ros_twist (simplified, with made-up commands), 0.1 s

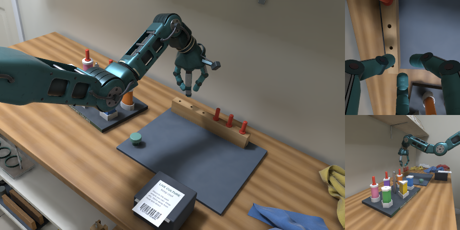R 695 -66 154, 10 -7 -99, -84 52 -12, 26, tips 0 -21 153, 18 10 153, -18 11 153. Base. Camera -79 -485 711, 68 41 -61, 58 -81 10

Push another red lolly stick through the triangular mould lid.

twist: {linear: {x: 0.077, y: -0.241, z: -0.049}, angular: {x: 0.06, y: -0.02, z: 0.26}}
gripper: {position: 0.026}
thumb: {thumb_x: 0.000, thumb_y: 0.000, thumb_z: 0.000}
index: {index_x: 0.000, index_y: 0.000, index_z: 0.000}
middle: {middle_x: 0.000, middle_y: 0.000, middle_z: 0.000}
cmd_vel: {linear: {x: 0.000, y: 0.000}, angular: {z: 0.00}}
